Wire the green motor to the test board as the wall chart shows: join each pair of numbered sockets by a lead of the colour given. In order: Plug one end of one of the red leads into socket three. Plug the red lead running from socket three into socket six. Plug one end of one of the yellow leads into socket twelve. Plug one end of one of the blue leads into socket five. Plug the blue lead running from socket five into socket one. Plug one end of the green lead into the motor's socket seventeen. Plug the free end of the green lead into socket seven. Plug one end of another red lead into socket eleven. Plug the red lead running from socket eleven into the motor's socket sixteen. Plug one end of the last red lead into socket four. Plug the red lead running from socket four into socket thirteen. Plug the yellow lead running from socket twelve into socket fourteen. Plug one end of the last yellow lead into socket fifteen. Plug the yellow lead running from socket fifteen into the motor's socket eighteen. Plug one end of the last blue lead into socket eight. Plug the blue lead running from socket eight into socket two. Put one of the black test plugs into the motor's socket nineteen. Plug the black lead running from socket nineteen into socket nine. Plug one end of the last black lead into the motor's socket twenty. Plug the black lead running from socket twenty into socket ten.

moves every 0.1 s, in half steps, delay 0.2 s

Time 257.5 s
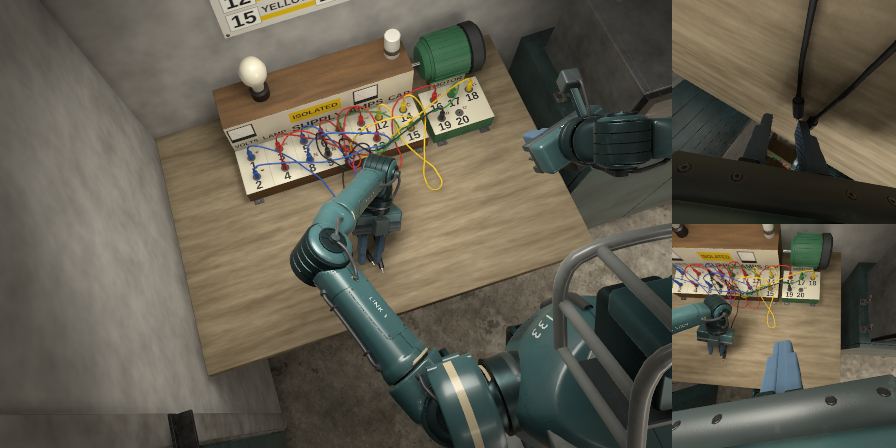C570 R561697359476584549584493553000e650653333 L494790333487571431590537521028e476710314

L514494504
L505488501502500499500
L507486508504500486500
L512488514505500472500
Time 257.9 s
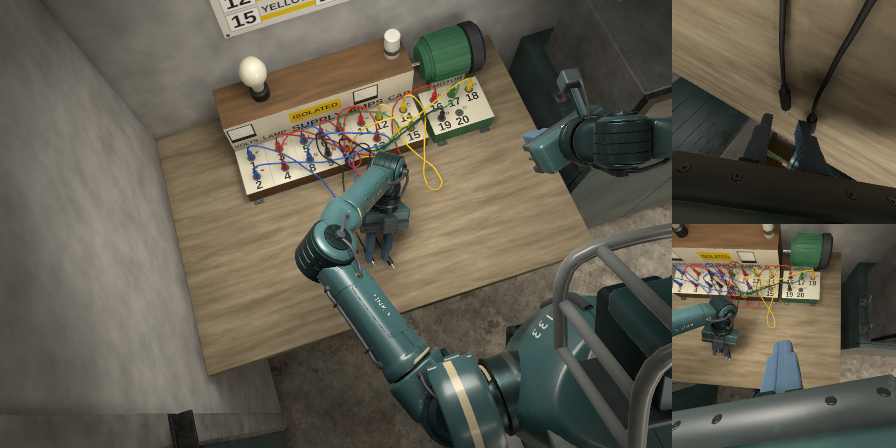C570 R561698359476584549584493553000e650653333 L498790334487571431590537521028e478710316

L517492518506500459500
L520496518511500455500
L516496516510498462500
L513496511507500475500
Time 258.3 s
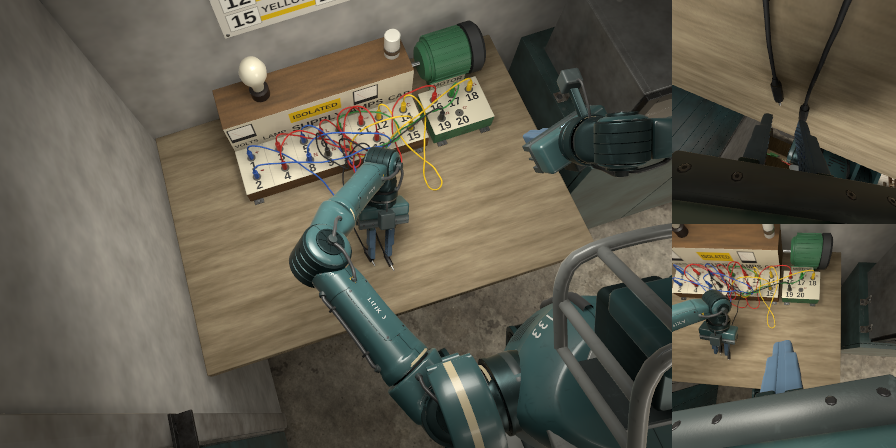C570 R561697359476584549584493553000e650653333 L500787336496574433595524521028e475710313

L507496508
hold
L501500502
hold
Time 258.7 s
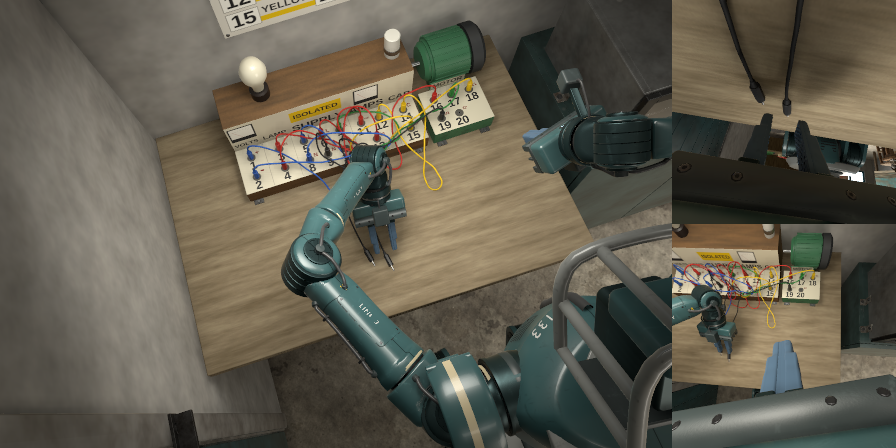C570 R561698359476584549584493553000e650653333 L503786339514577438598500522028e471712311

L501502497500496500500
L502514492500484500500
L504528486500474500500e485506486
L504534484497472499500e486512487
L505532488499478498500e486516487
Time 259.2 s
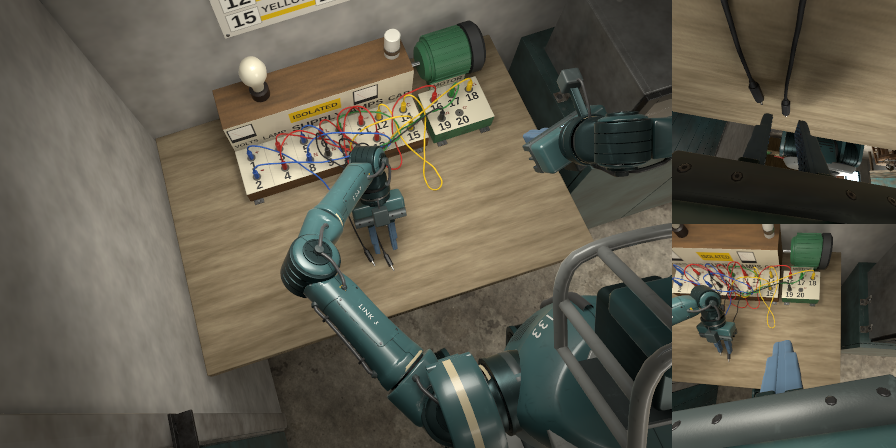C570 R562698359476584549584493553000e650653333 L503787339517577438596500527028e470712310

L503526494500486500500
L501516497
hold
L500504500
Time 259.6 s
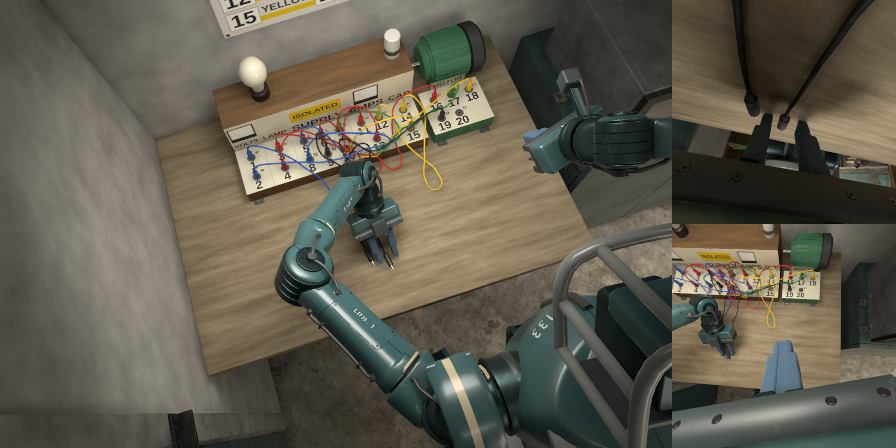C570 R561697359476584549584493553000e650653333 L504794336527576441591500541028e468715307

L500504500500500500472
hold
hold
hold
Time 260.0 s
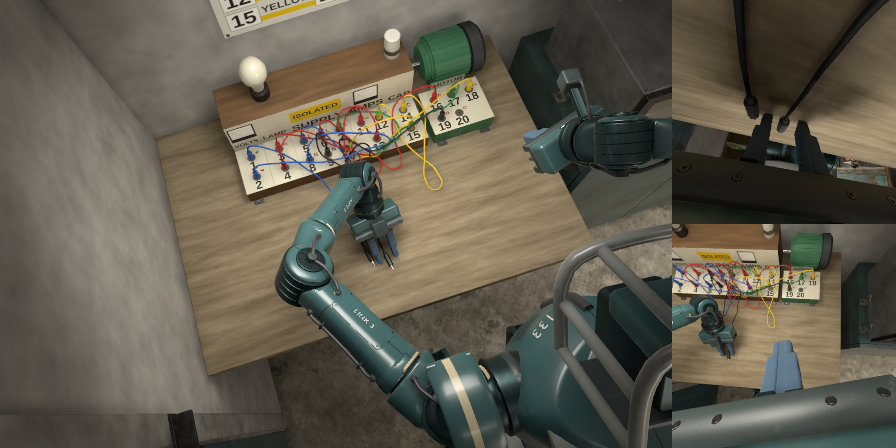C570 R562697359476584549584493553000e650653333 L504794336527576441591500542028e468715307

hold
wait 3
L500486504
L500464512
L504428528504500500500
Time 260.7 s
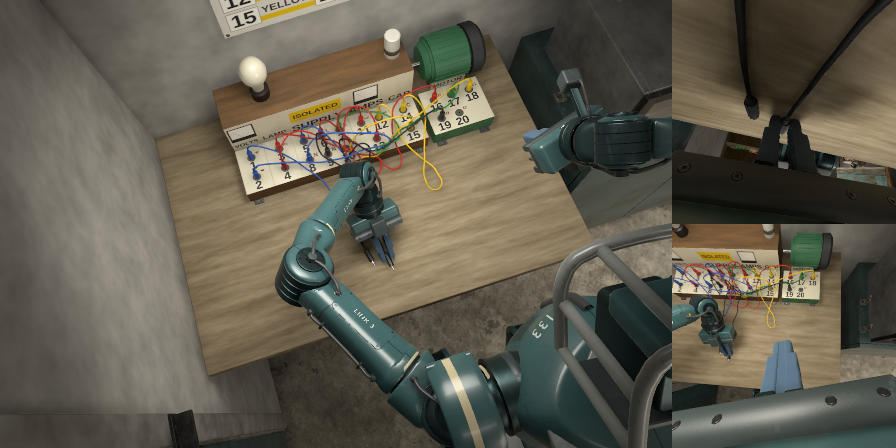C570 R562698359476584549584493553000e650653333 L504794336527576441591500542011e468715307

L510404541512500497500
L523400560530504496500
L538412577548508495500
L553432592563510498500
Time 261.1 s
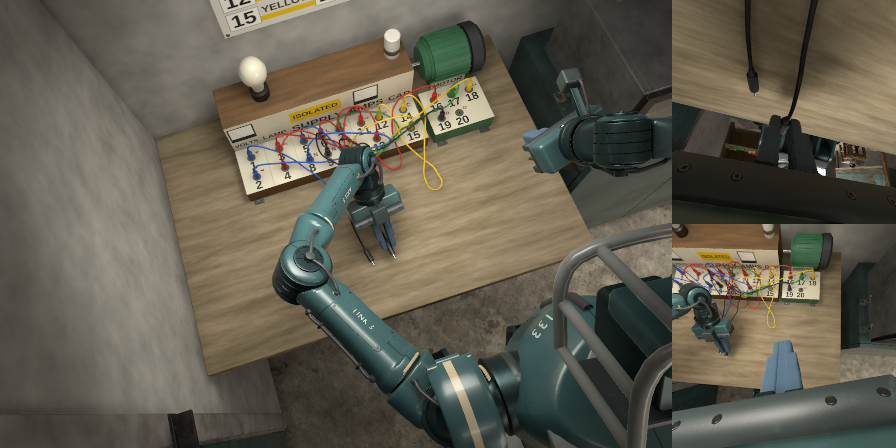C570 R561697359476584549584493553000e650653333 L505781342528579445591498542011e468709307

L561452597571512498500
L566464598574514501500e510460497
L566472598576514507500e515462503
L568476597576514511500
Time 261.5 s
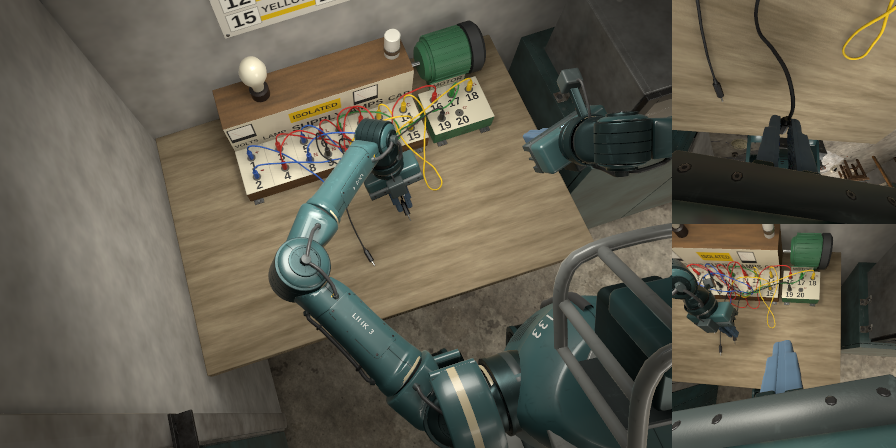C570 R562697359476584549584493553000e650653333 L515766360526594480593481531011e468699305

L570478596575514514500
L570480596576512519500
L568484597576512523500
L565488604571512526500
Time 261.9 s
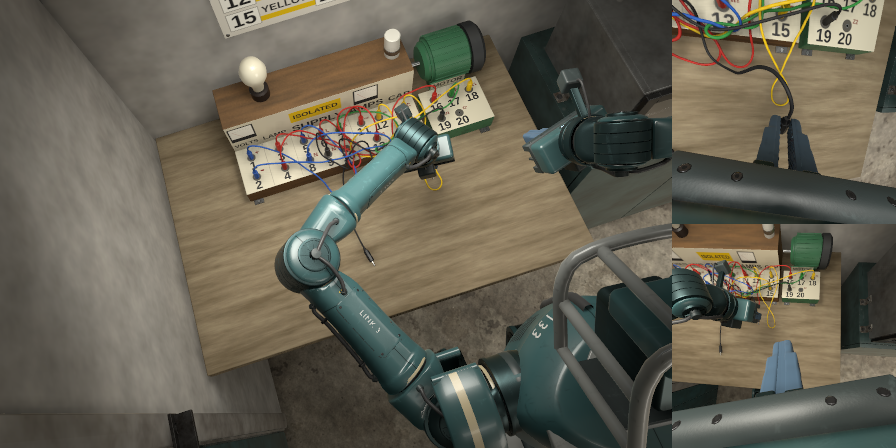C570 R561697359476584549584493553000e650653333 L527761378520595523597477511011e473691307

L561494613562510524500
L548510623541504515500
L533530624521502509500
L518556596508500502500e568564546
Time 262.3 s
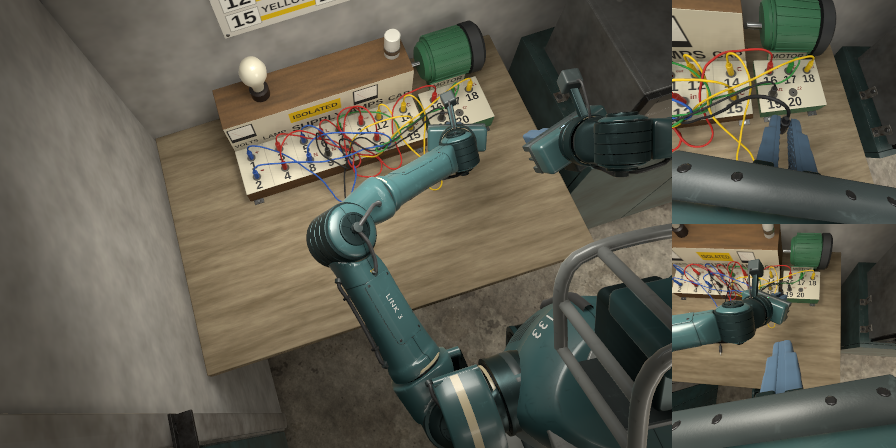C570 R562697359476584549584493553000e650653333 L541757399509574566600493494011e487689317

L510574557
L504568523
L500548507
L499524503
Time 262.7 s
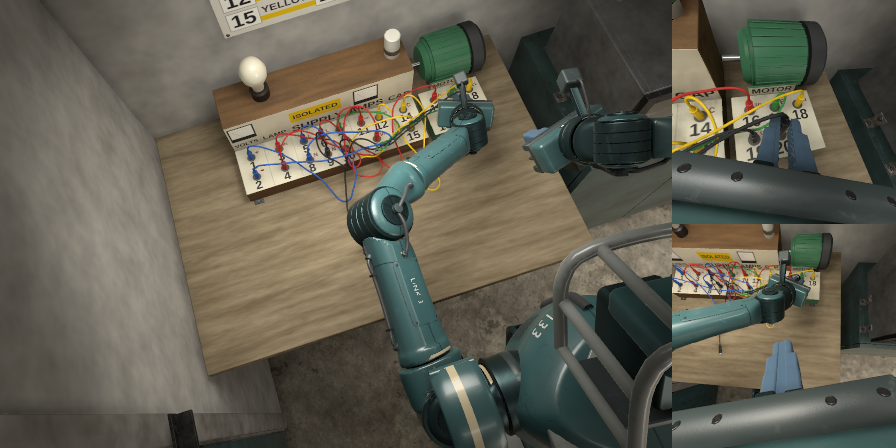C570 R561697359476584549584493553000e650653333 L547765421506565576600499492011e501701326

L498512501
hold
hold
hold
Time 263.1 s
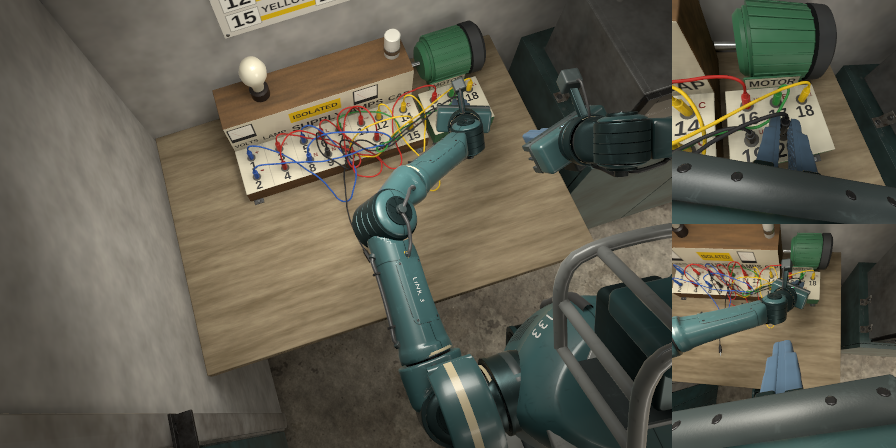C570 R561698359476584549584493553000e650653333 L548773423506564576600499492011e502706328

L505504501
L513508502
L512512500
L504514500
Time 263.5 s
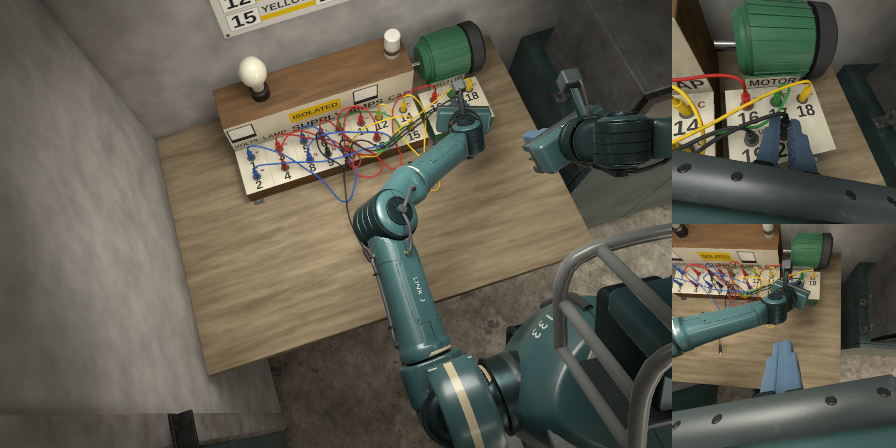C570 R561698359476584549584493553000e650653333 L548773423506564576600499492011e502707328

L498516501
L498518501
L500518500
L500518500498500501500
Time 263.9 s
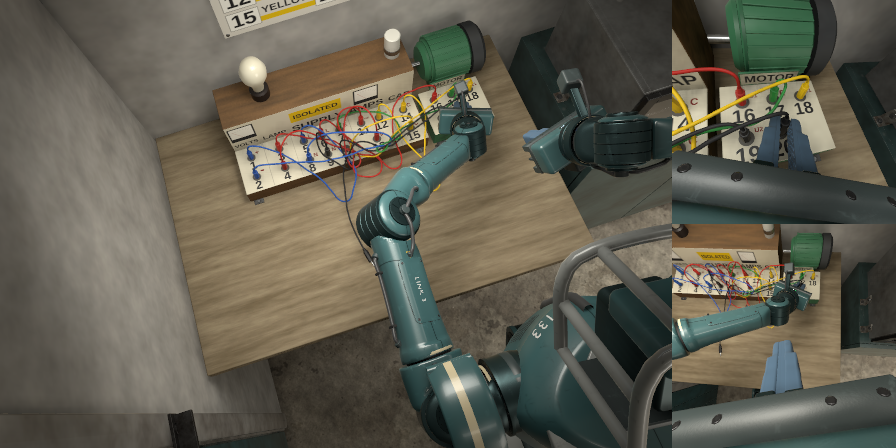C570 R561697358476584549584493553000e650653333 L549776423506564577600500492011e503709328

hold
L499518498
L499516498
L499504498
L499492498
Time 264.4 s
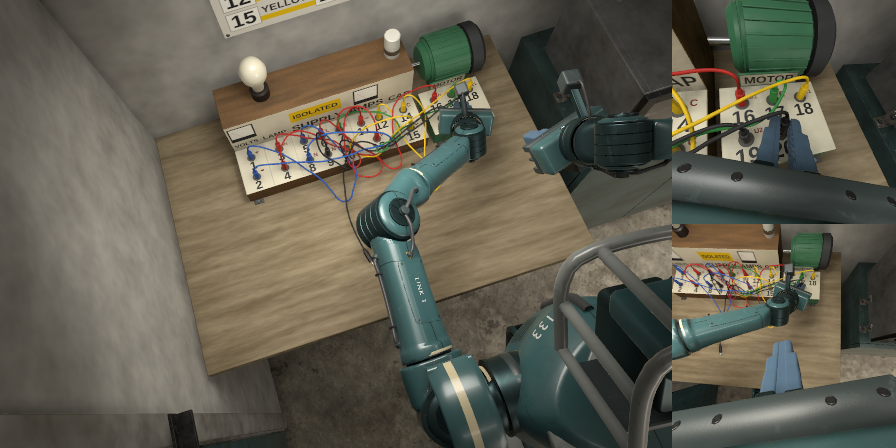C570 R562697358476584549584493553000e650653333 L549776424506563577600500492011e503710328

L500490496e502482499
L500492496
L500502496
L499510498
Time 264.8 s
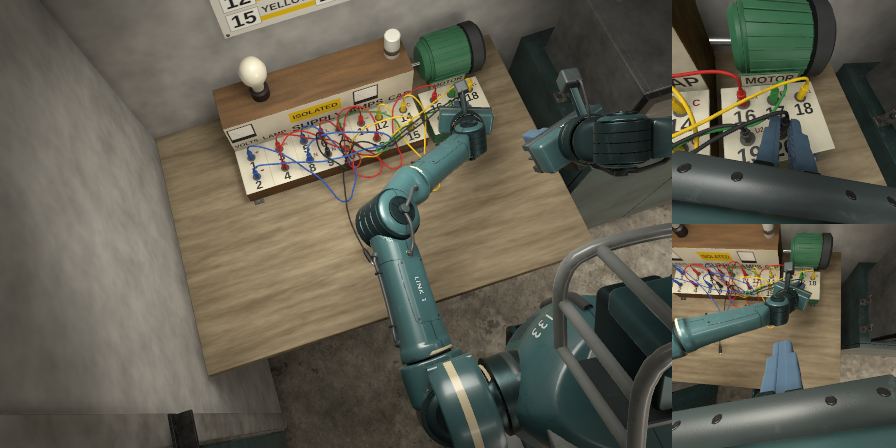C570 R561697359476584549584493553000e650653333 L549774423506564576600500492011e503708328

L500516500
L500518500
L500518500
hold
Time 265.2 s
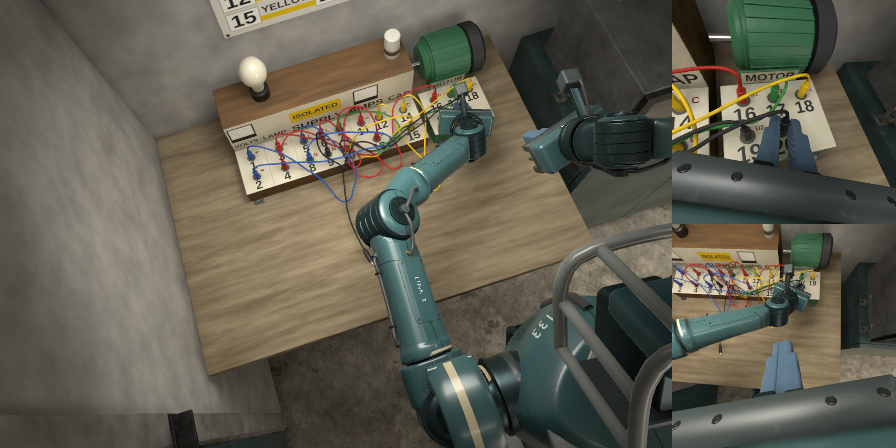C570 R561697359476584549584493553000e650653333 L549776423506564577600500492011e503708328

hold
L500502500
L500490500
L502488503
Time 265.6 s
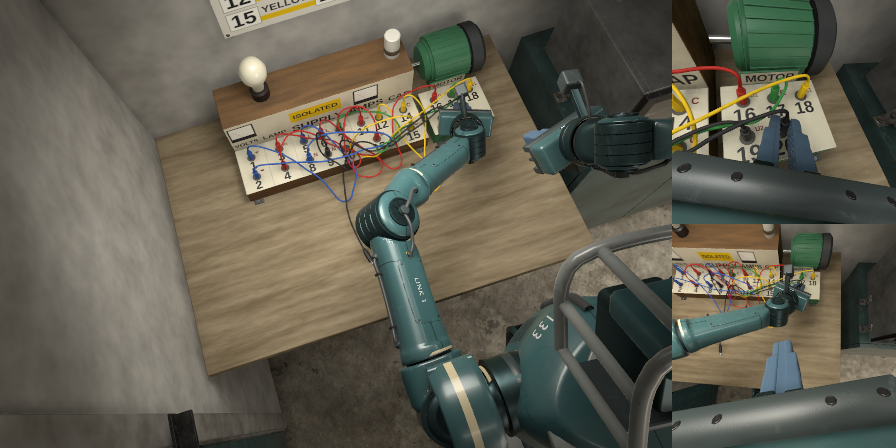C570 R562697358476584549584493553000e650653333 L549776423506563577600500492011e503709328

L502492508
L501504506
L499512503
L498516501
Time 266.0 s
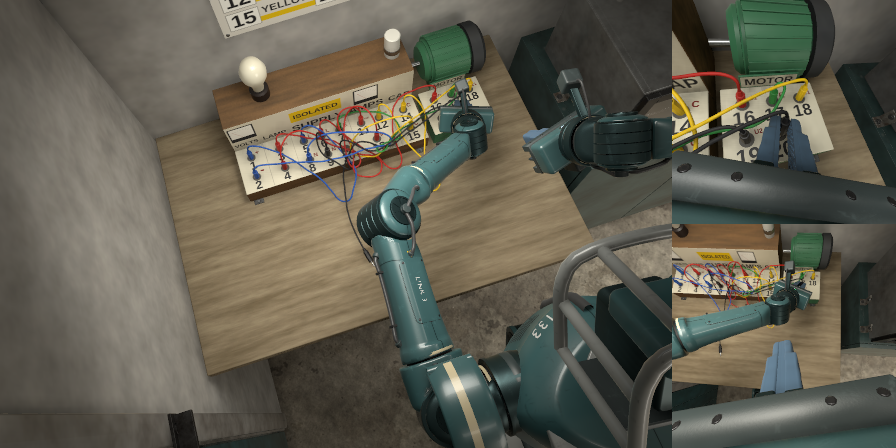C570 R561697359476584549584493553000e650653333 L549774424506564576600500492011e504708328

L500518500
hold
L500518500
hold
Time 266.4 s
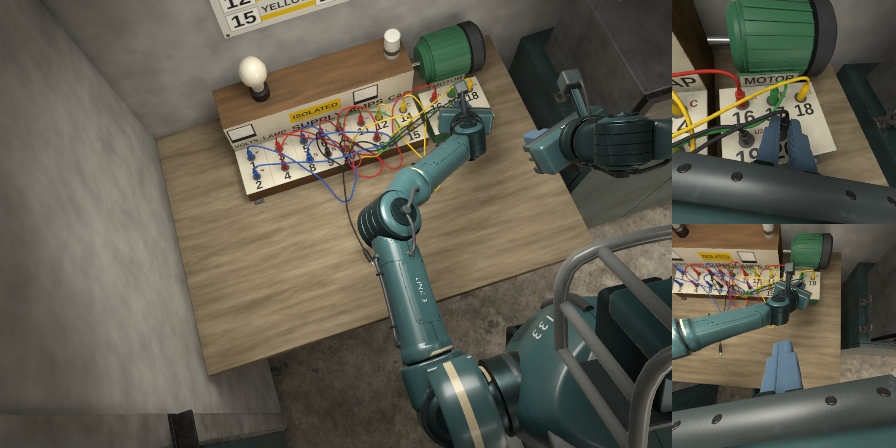C570 R562697358476584549584493553000e650653333 L549776424506563577600500492011e504709328

hold
L500502500498500501500
L504490500
L515482498500500500500e510482501
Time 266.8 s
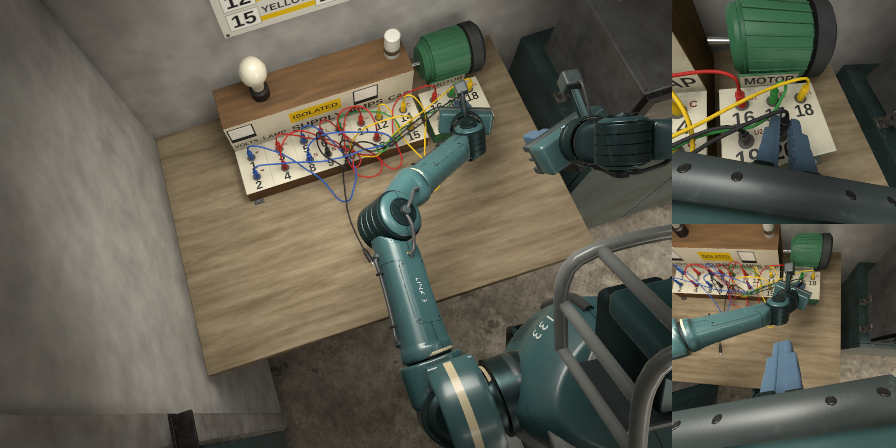C570 R562697358476584549584493553000e650653333 L549776424506563577600500492011e504710328

L529482495
L534490494
L530498496
L520500498
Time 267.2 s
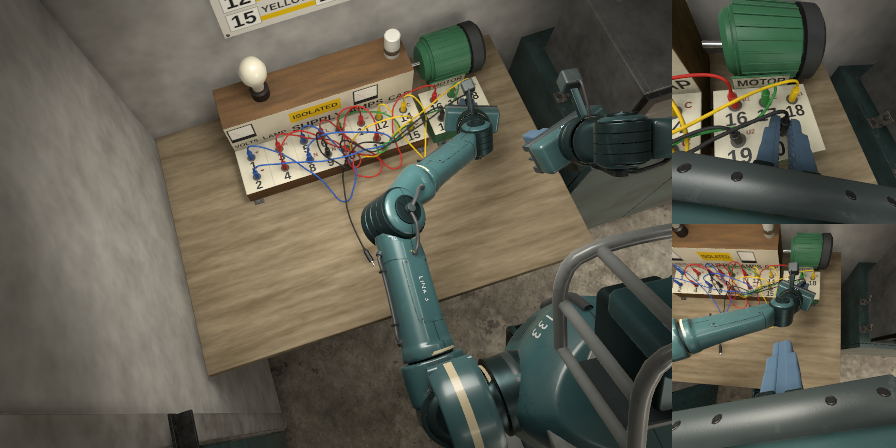C570 R561697359476584549584493553000e650653333 L553773423506563577600500492011e505707329

L512500497
hold
hold
hold
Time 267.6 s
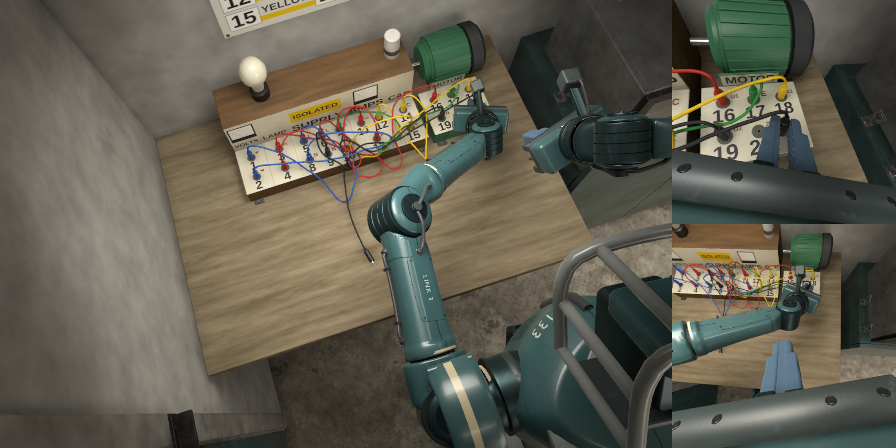C570 R561697359476584549584493553000e650653333 L557773423506563577600500493011e508707329

L497498502
L489498502503500501500
L480496502512500500500
L473496502516500500500
L471496503517500497500
L477498504515500498500
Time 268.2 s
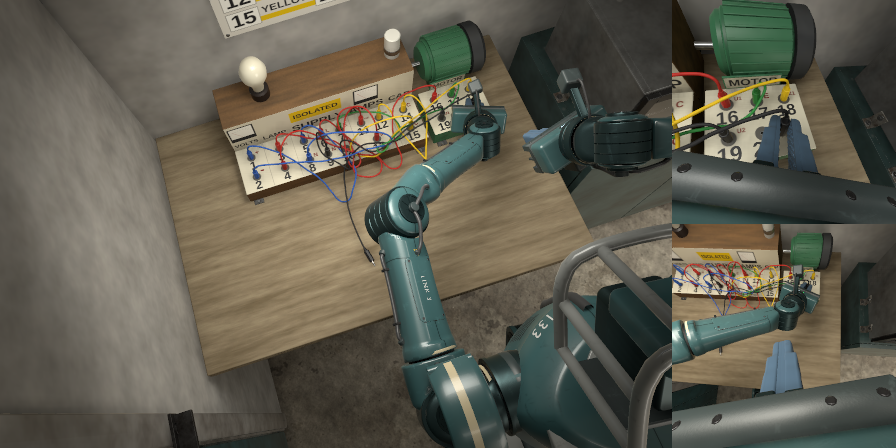C570 R562697359476584549584493553000e650653333 L555772423506561579600501492011e506708329

L485502502511500498500
L494504501
L497504502
hold
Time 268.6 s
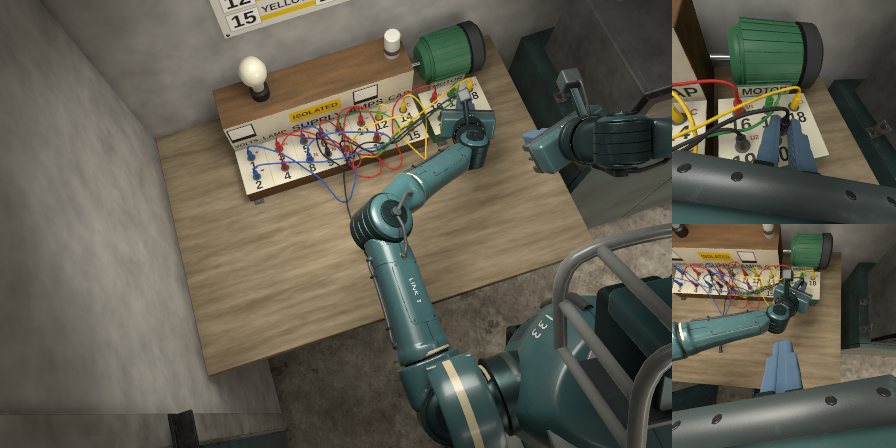C570 R561698359476584549584493553000e650653333 L550772424506552585600500492011e500711327

hold
hold
L501504497
L498510497
L498514497
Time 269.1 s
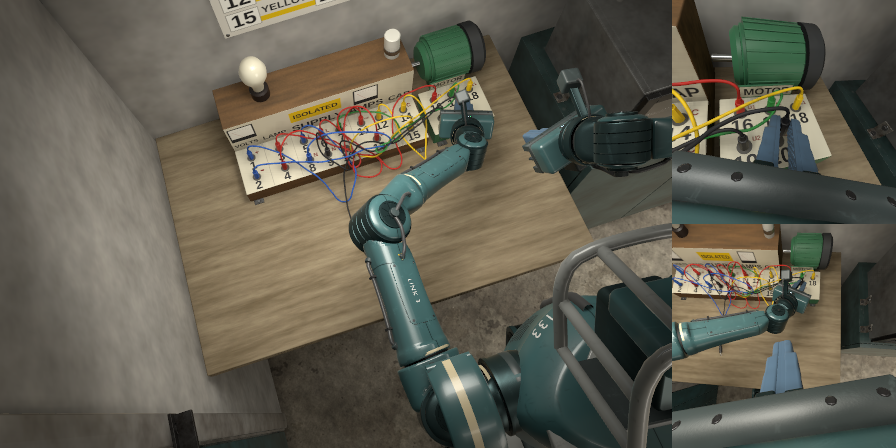C570 R561697359476584549584493553000e650653333 L549773424506551585600500492011e500712327

L499516498e503506501
L500518500e505506501
L500520500
hold
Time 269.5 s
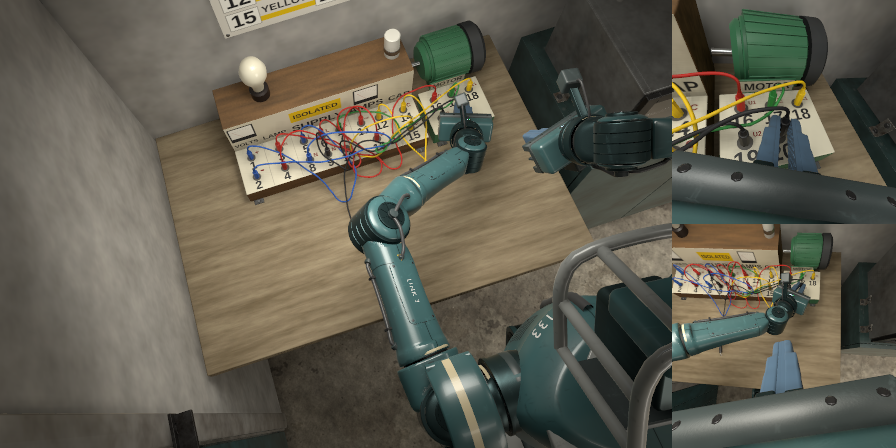C570 R561697359476584549584493553000e650653333 L549775423507552585600500492011e500713327

hold
hold
L501516497496500500500
L501522497493500500500
